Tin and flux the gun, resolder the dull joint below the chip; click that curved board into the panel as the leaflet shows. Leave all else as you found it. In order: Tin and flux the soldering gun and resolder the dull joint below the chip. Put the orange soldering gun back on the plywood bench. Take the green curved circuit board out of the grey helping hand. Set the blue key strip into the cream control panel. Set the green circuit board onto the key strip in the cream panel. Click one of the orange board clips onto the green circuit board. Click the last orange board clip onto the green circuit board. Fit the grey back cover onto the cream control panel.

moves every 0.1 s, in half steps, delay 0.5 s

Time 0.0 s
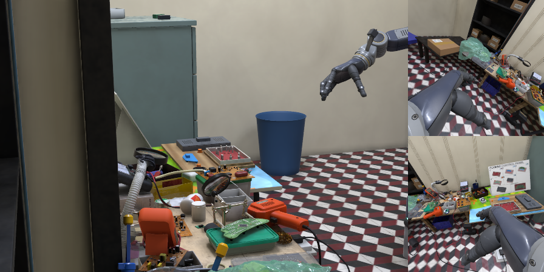C513 R609584742491571431401499511096t515488623i521606624m504606625r487607622l472604602e716540781 L672587622425555536540494591096t515512623i521394624m504394625r487393622l472396602e728540701

hold
B503501500
B511504499
R500500500 L500500500 B521508498
B532511497
B541515496
B548518495
B554520495
B558521494
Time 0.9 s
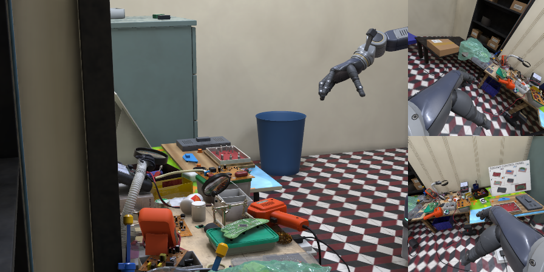C513 R605583740491571430401499512096t515488623i521606624m504606625r487607622l472604602e713540778 L668587620425555536540495591096t515512623i521394624m504394625r487393622l472396602e724540698

B561521494
B561521494
B560521494
B556521494
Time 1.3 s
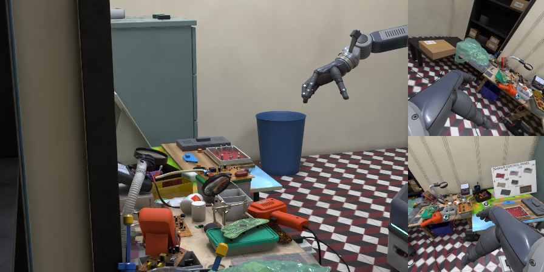C513 R588583728490571431401499513096t515488623i521606624m504606625r487607622l472604602e696540766 L649587607425555537541494591096t515512623i521394624m504394625r487393622l472396602e706540685

B551519495
B544516496
B536513497
B526509498
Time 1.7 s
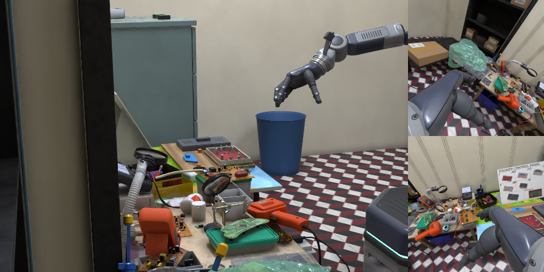C513 R564584714489572431401499515096t515488623i521606624m504606625r487607622l472604602e673540749 L623587592426555539543494590096t515512623i521394624m504394625r487393622l472396602e682540669

B516505498
hold
hold
hold
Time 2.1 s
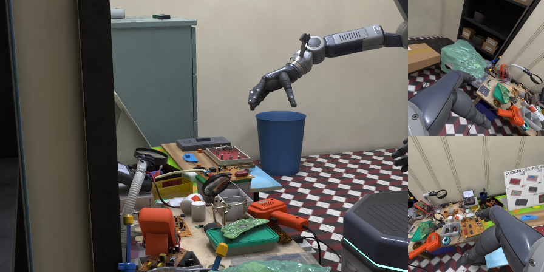C513 R547584703488572431401499516096t515488623i521606624m504606625r487607622l472604602e657540738 L604588581427555540544494589096t515512623i521394624m504394625r487393622l472396602e664540657

hold
hold
hold
hold
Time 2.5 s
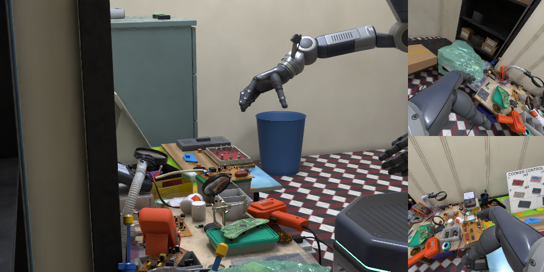C513 R544584702488571431401499516096t515488623i521606624m504606625r487607622l472604602e653540735 L601587579427555540545494589096t515512623i521394624m504394625r487393622l472396602e661540655

hold
hold
Li501500500r500511501l500502501
Li502500500m501500500r500542494l502524507
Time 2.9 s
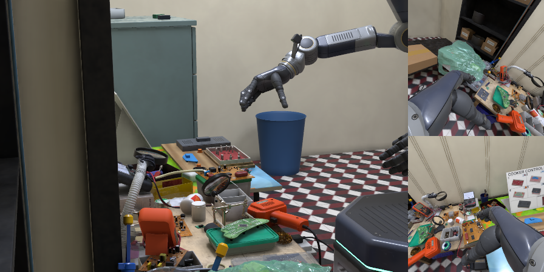C513 R544584702488571431401499516096t515488623i521606624m504606625r487607622l472604602e653540735 L601587579427555540545494589096t515512623i521394624m504394625r487393622l472396602e661540655

Li502500500m502500500r502563467l506554496
Lr503549448l507560467
Ll505536455
Ll501509467
Lr500500496l500499486
Rt500501500i500499500m500499500r500499500 Lt500499500i500502501m500501500r500499495l500499495
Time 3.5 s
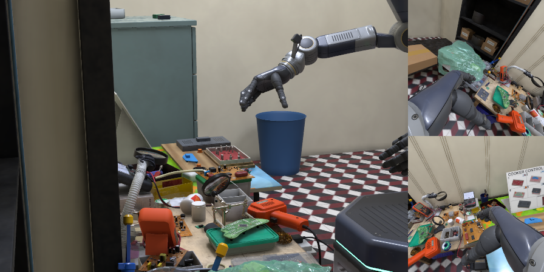C513 R544584702488571431401499516096t515488623i521606624m504606625r487607622l472604602e653540735 L601587579427555540545494589096t515512623i522395624m504394625r487412622l472404606e661540655

R504500505503498503500t500509501i500491501m500491500r500491500l500493504 L496504506497502499500t500491501i500512501m500509500l500499497
R507502510509496505500t500512501i500487501m500488500r500488500l500491505 L486510513497504497500t500488501i500514501m500512500
R513508520520490511500t500515501i500487501m500488500r500488500l501491504 L472522526493506494500t500486501i501511500m500512500
R522512530531484517500t500513500i500488500m500488500r500488500l501490504 L457534541487508490500t500488500i501510500m500512500
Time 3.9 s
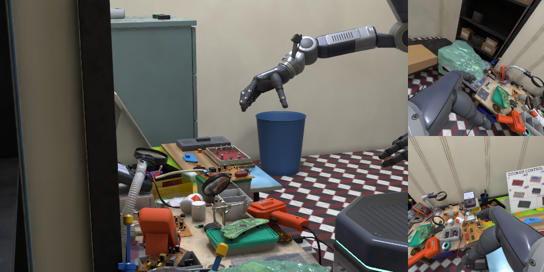C513 R544584702488571431401499516096t515488623i521606624m504606625r487607622l472604602e653540735 L601587579427555540545494589096t515512623i523394624m506394625r490461570l479462564e661540655

R528514538538480521500t500512500i500489500m500488500r500488500l500492502 L445542553483510486500t500494500i500504500m500510500
R530518543541478523500t500506500i500491500m500489500r500489500l500491501 L438548558480512485500t500494500i500504500m500505500
R530520543544478524500t500505500i500496500m500495500r500495500l500495500 L436550559481514487500t500495500i500501500
R532518543544478524500t500501500i500500499m500500499r500497500l500496500 L436550559481514487500t501484499i499507500m500505499r500500498l501500498
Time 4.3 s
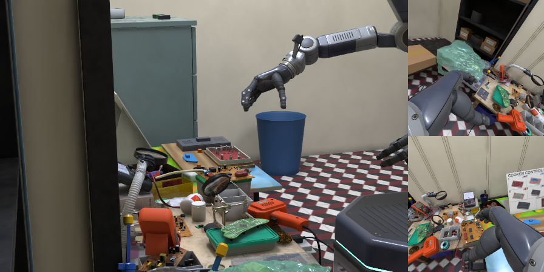C513 R544584703487573433401497515086t515496624i521596625m504598625r488598622l472598606e654540735 L599589580428557540546495589085t515504624i523406626m506402625r490460566l478461560e661540655

R531518541543478523500t500512499i500495499m500498499 L436548559480512485500t500495500i500502500m500503500r500500499l501500500
R529520540540480522500t500502500i500499500m500498500 L436548559480512485500t500504500m501500500r500500501
R524516533532484519500t500508499i500494500m500496500 L436548559481514487500r500500501
R516510521523488512500t500496500i500501500m500499500 L436550559482514484500m500499500
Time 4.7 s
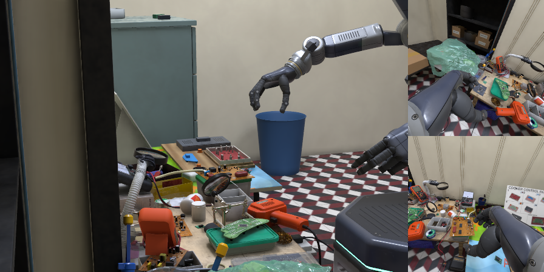C513 R550589713482588456403478495055t515511624i521581626m504582625r488582622l473585609e661537738 L586600592439569538554501584062t515492624i524414626m506415625r490460566l478461560e666538657

R509506511511494506500i500502500 L446544550484510488500i500499500
L459530536488506492500
L469524529490506493500
L473522527490506493500
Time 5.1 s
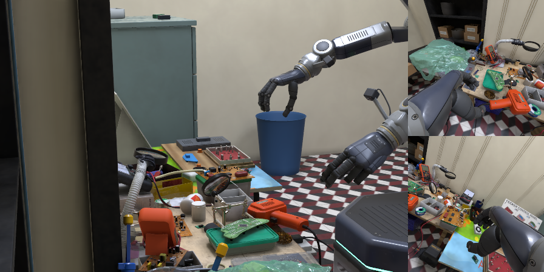C513 R556593723471594481410467471046t515518624i521578625m504580625r488580622l472582609e668533744 L572611605451581533563506577055t515487624i524417626m506417625r490460566l479461559e667540651

L474518525491506495500
L478514520494506496500e472500506
L488508512e483500501
Le496500500
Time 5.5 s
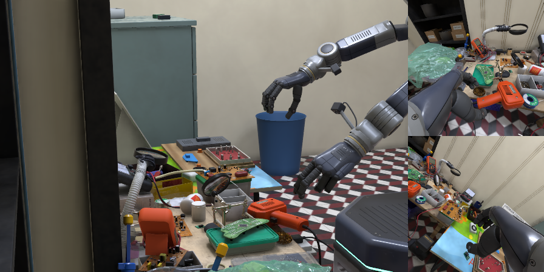C513 R557594726468594487413466465049t515515624i521579625m504579625r488580622l472582609e669532746 L561620615461588527569509572059t515490624i524416626m506416625r490460566l479461560e662542646

L499498503500500500500
L500498500
hold
hold
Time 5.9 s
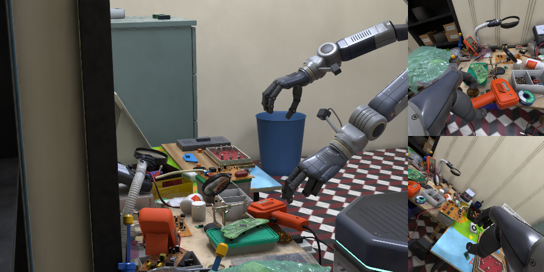C513 R557594725468594487413466465049t515515624i521579625m504579625r488580622l472582609e669532745 L556625619465591524573509568059t515490624i524416626m506416625r490460566l479461560e656542647

hold
R502498499
L502498499
hold
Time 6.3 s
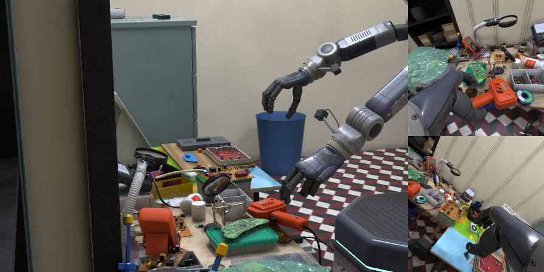C513 R557594725468594487413466465049t515515624i521579625m504579625r488580622l472582609e669532745 L556625619466591524573509568059t515490624i524416626m506416625r490460566l479461560e656542648

hold
R503498501
hold
Le504504500
R500498500
Re502512495 Le504512509
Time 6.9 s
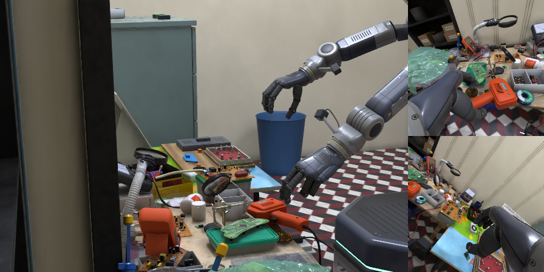C513 R557594725468594487413466465050t515515624i521579625m504579625r488580622l472582609e669532745 L556624619466591524573509568059t515490624i524416626m506416625r490460566l479461560e656542648

Re504518494 L501498502e506516515
R502498499e507520495 Le506518515
Re506520493 L500496500e505518515
Re506522493 Le505520517
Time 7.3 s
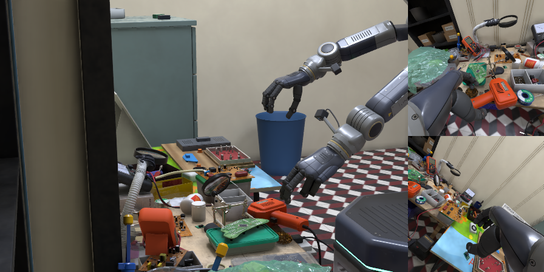C513 R558594726468594487413466465050t515515624i521579625m504579625r488580622l472582609e669532745 L556625619466591524573509568059t515490624i524416626m506416625r490460566l479461560e656542648

Re506526493 Le506522519
Re506530493 Le504526520
Re506532493 Le505528522
Re503534492 Le503528523
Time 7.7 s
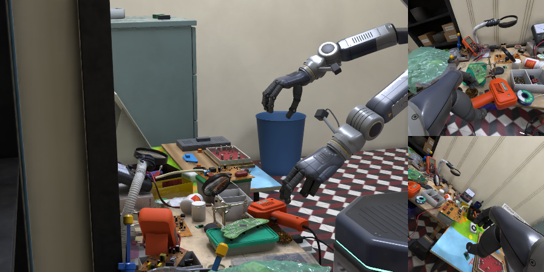C513 R558594725468594487413466465050t515515624i521579625m504579625r488580622l472582609e670536744 L556624619466591524573509568059t515490624i524416626m506416625r490460566l479461560e658546651

Re503536492 Le503530523
Re503540492 Le503532521
Re501542493 Le503534521
Re499542494 Le502534519
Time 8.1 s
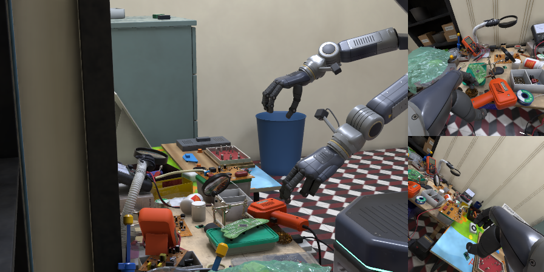C513 R558594725468594487413466465050t515515624i521579625m504579625r488580622l472582609e672543742 L556624619466591524573509568059t515490624i524416626m506416625r490460566l479461560e658552655

Re499542494 Le502534519
Re497544493 Le501534517
Re495546493 Le500534515
R500498500e494546496 Le499534513
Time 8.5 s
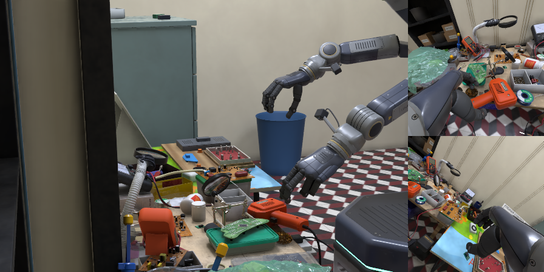C513 R558594725468594487413466465050t515515624i521579625m504579625r488580622l472582609e673551741 L556624619466591524573510568059t515490624i524416626m506416625r490460566l479461560e659559660

Re494546496 Le499534513
Re491546495 Le499534512
Re489548496 Le498534510
Re487550495 Le498536510
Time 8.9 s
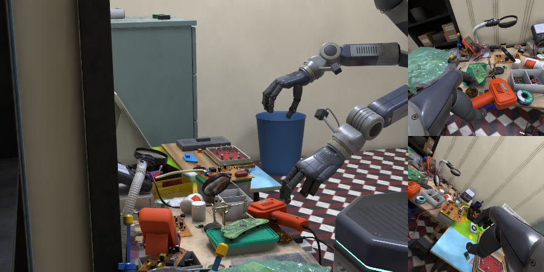C513 R558594725468594487413466465050t515515624i521579625m504579625r488580622l472582609e672561739 L556624619466591524573509568059t515490624i524416626m506416625r490460566l479461560e659567664

Re485552496 Le498536510
Re483552497 Le497538508
Re479554496 Le496538506
Re476556495 Le496538506
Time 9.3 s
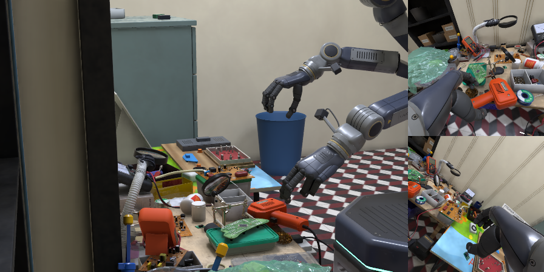C513 R558594725468594487413466465050t515515624i521579625m504579625r488580622l472582609e671571738 L556624619466591524573510568059t515490624i524416626m506416625r490460566l479461560e658574666

Re473556494 Le495538504
Re473550494 L502500499e495536502
R500500500e474542496 Le496530502
Re477536497 Le496524500
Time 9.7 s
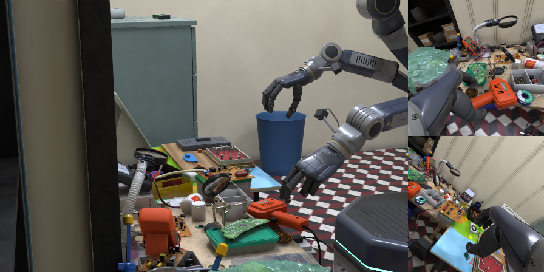C513 R558594725468594487413466465050t515515624i521579625m504579625r488580622l472582609e667582737 L556624619466591524573510568059t515490624i524416626m506416625r490460566l479461560e658583668

R502500499e479530498 Le496522500
Re483526497 Le497518499
Re486520498 L500500500
hold
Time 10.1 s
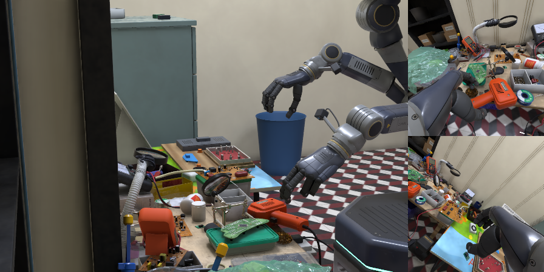C513 R557594726468594487413466466050t515515624i521579625m504579625r488580622l472582609e662593736 L556624619466591524573509568059t515490624i524416626m506416625r490460566l479461560e656590669

Re491510500 Le498508501
hold
hold
hold
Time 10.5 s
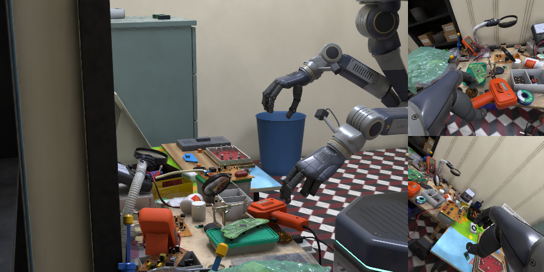C513 R558594725468594487413466466050t515515624i521579625m504579625r488580622l472582609e658599736 L556624619466591524573509568059t515490624i524416626m506416625r490460566l479461560e656594669

hold
L489522500500502500500
L478542501500506500500
L474548501498506501500
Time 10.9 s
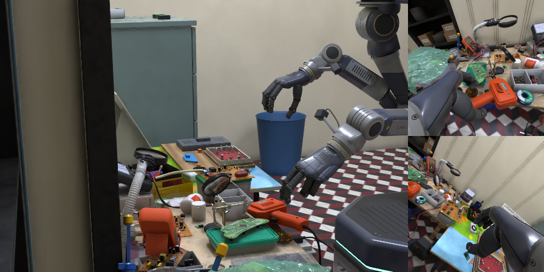C513 R558594725468594487413466465050t515515624i521579625m504579625r488580622l472582609e657600736 L556624619466591524573509568059t515490624i524416626m506416625r490460566l479461560e655595669

L474546501498506501500
L479540503
L486532504500502500500
L491524504
L493518505
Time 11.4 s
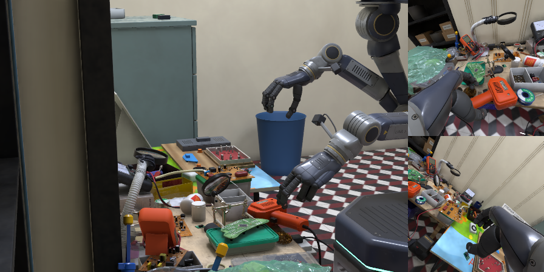C513 R558594725468594487413466465050t515515624i521579625m504579625r488580622l472582609e657600736 L553630619467591525575509566059t515490624i524416626m506416625r490460566l479461560e655598665

L497510503
hold
hold
Lt500495500i500503500m500504500
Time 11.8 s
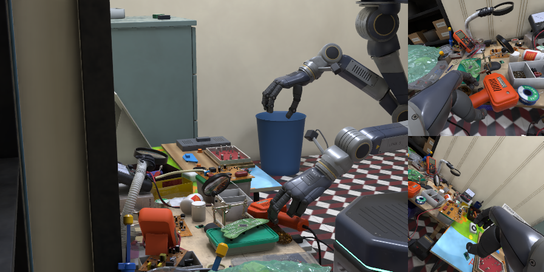C513 R558594725468594487413466465050t515515624i521579625m504579625r488580622l472582609e657600736 L549639620468591525576509564059t515490624i524416626m506416625r490460566l479461560e654599661

Li500504500m500505500
Lt500495500i500505500m500505500
Lt500496500i500505500m500505500
Lt500496500i500505500m500505500
Lt500496500i500501500m500505500
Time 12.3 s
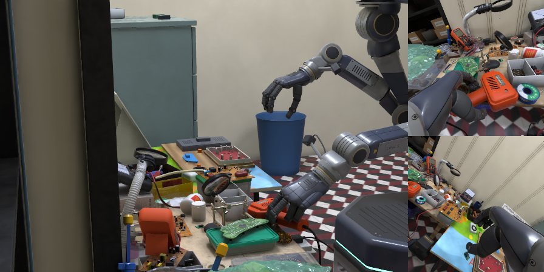C513 R558594725468594487413466465050t515515624i521579625m504579625r488580622l472582609e657600736 L548641621467591525576510564059t515490624i524416626m506417625r490460566l479461560e654599661

Lt500496500m500505500
Lt500496500m500505500
Lt500496500m500505500
Lt499496500m500505500
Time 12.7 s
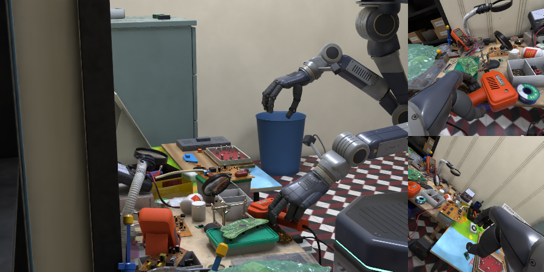C513 R558594725468594487413466465050t515515624i521579625m504579625r488580622l472582609e657600736 L548641621467591525576510564046t515484624i524421626m506424625r490460566l479461560e654599661

Lt499496500m500505500
Lt500501500m500505500
Lm500505500
Lt500499500m501500500
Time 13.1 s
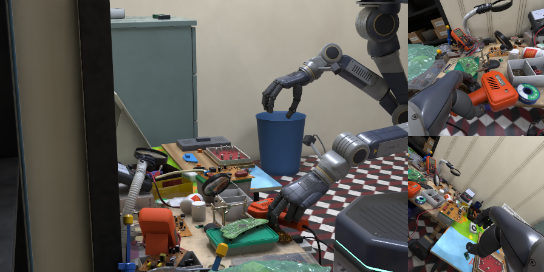C513 R558594725468594487413466465050t515515624i521579625m504579625r488580622l472582609e657600736 L548641621467591525576510564038t516479624i524421626m506430625r490460566l479461560e654599661

Lt501486497i499507499m500505498r500500499l500500499
Lt502475493i499513498m500510495r500500497l500500497
L500498500t503468489i498517496m499514493
L499492498i499514497r500500497l501500497
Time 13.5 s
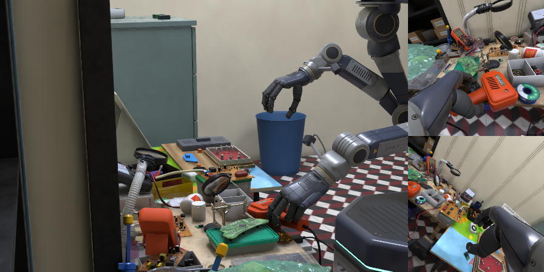C513 R558594725468594487413466465050t515515624i521579625m504579625r488580622l472582609e657600736 L548641621467591525576510564035t515479625i524421626m506436626r490460566l479461560e654599661

L499486498t503469489m499516493r500500497
Ll500500498
Lr500500497l500500498
L501492502l500500498
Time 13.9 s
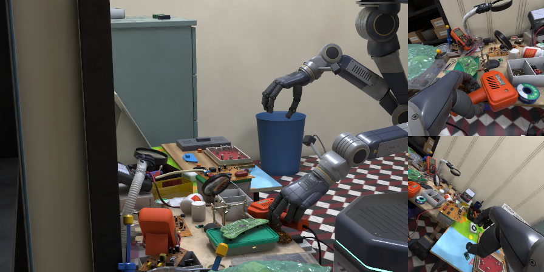C513 R558594725468594487413466465050t515515624i521579625m504579625r488580622l472582609e657600736 L548641621468591525576509564028t515475624i523427625m507437625r490460563l479461557e654599661

Lm499514494r500499497l500499498
hold
hold
Lr499499498l500499498
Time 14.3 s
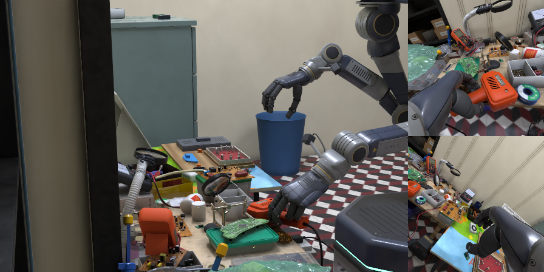C513 R558594725468594487413466465050t515515624i521579625m504579625r488580622l472582609e657600736 L548640620468591525576509564028t515475624i523427625m506438625r490460560l479460554e653599661

Le511510480
Le523518457
Le525518447
Le522514446
L502498499e519512448
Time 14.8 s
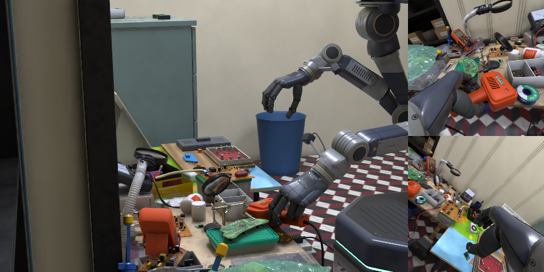C513 R558594725468594487413466465050t515515624i521579625m504579625r488580622l472582609e657600736 L548639621468591525576509564028t515475624i523427625m506438625r490459557l479459552e653599661

Le516510451
Le512508458
Le509506465
L506494504e509500491
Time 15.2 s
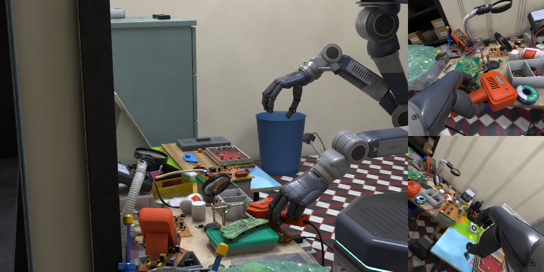C513 R558594725468594487413466465050t515515624i521579625m504579625r488580622l472582609e657600736 L548639621468591525576510564028t516475624i523427625m506438625r490458556l478459551e658603651

L523492518e518490540
L539492529t501469489r500499500
L542482532504500500500
L533472525510498498500
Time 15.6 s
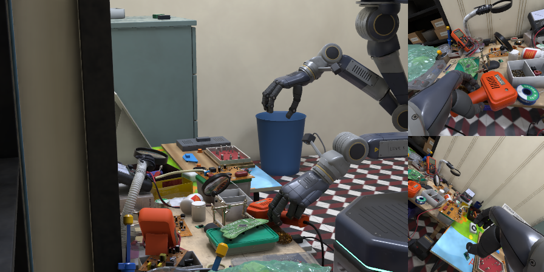C513 R558594725468594487413466465050t515515624i521579625m504579625r488580622l472582609e657600736 L548640621467591525576510564027t516475624i523427625m506438625r490458556l478459551e661604642

L519460518521494493500
L508450512528492490500
L503444507532492488500
L502444505534492487500
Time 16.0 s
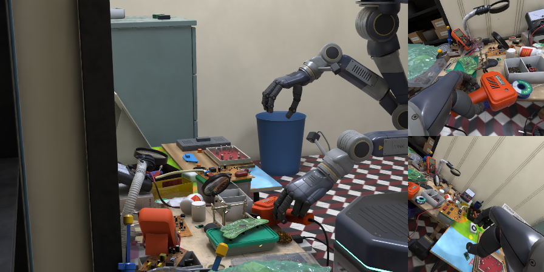C513 R558594725468594487413466465050t515515624i521579625m504579625r488580622l472582609e657600736 L554639625468591525576509564028t515475624i523427625m506438625r490458556l478459551e666601654

L501444506533492490500
L502448510532492488500
L502454519533492485500e473496341
L497460532533492485500e464486369
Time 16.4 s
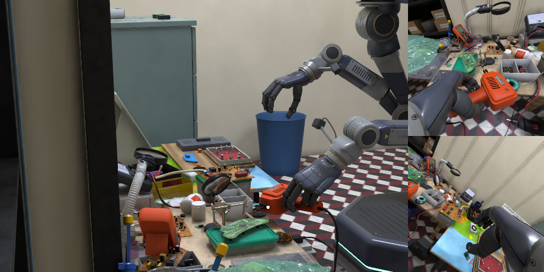C513 R558594725468594487413466465050t515515624i521579625m504579625r488580622l472582609e657600736 L557631629472588538573494568028t515475624i523427625m506438625r490457556l478459551e663603650

L489466549534492487500e458484416
L486470557532494488500e456486450
L487472558532494488500e458488468
L487476558534492487500e462490479
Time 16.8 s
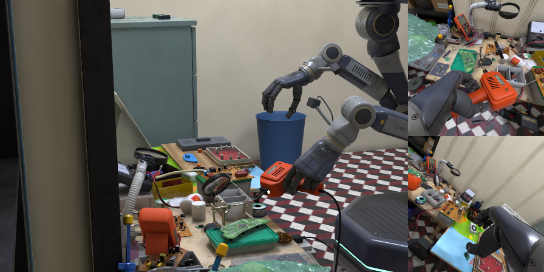C513 R557594725468594487413466465050t515515624i521579625m504579625r488580622l472582609e657600736 L558620632478580556567471569028t515475624i523427625m506438625r490457556l478459551e658605621

L484476557533492490500e466492487
L483478556533492490500t499470488e468492492
L485478555533494490500
L487480554532494488500
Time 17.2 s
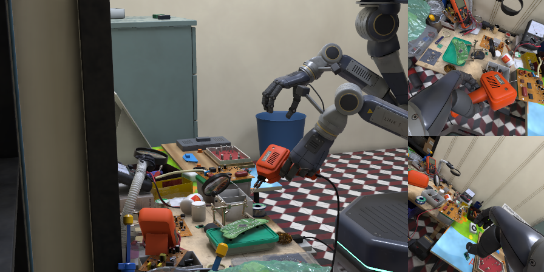C513 R557594725468594487413466465050t515515624i521579625m504579625r488580622l472582609e657600736 L556613644482567572559448562027t516474624i523426625m506438625r490457556l478459551e648601608

L487482554532492488500
L485484550531492491500
L484490542527494492500t498472489i500515497m500516493
L483500531519496494500
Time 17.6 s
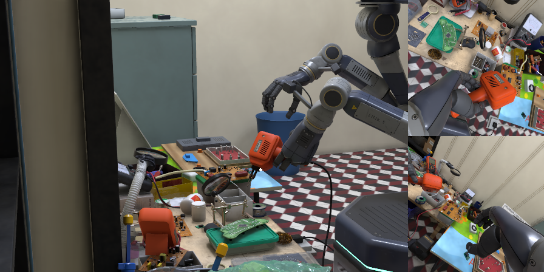C513 R558594725468594487413466465050t515515624i521579625m504579625r488580622l472582609e657600736 L552608658483549585549429550027t516474624i523425625m505437625r490457556l478459551e640599605

L482512519510498498500
L485516506
L494508501t497472489
hold
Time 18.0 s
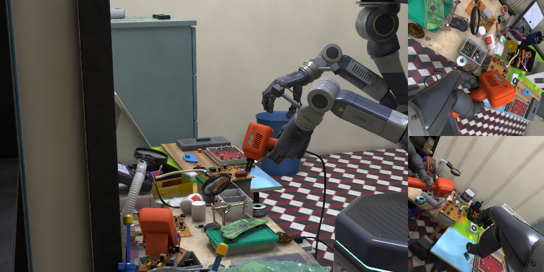C513 R558594725468594487413466465050t515515624i521579625m504579625r488580622l472582609e657600736 L548605670483530594539415535027t517473624i523425625m505437625r490457556l478459551e635598607

L502496499
hold
L502496499502500504500
Lt496472489
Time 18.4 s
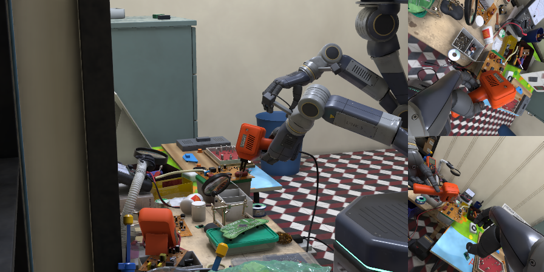C513 R557594725468594487413466465050t515515624i521579625m504579625r488580622l472582609e657600736 L545608673482525595536411530027t517473624i523425625m506437625r490457556l478459551e633598608

L500498500
L493504499
L488510497
L488506492
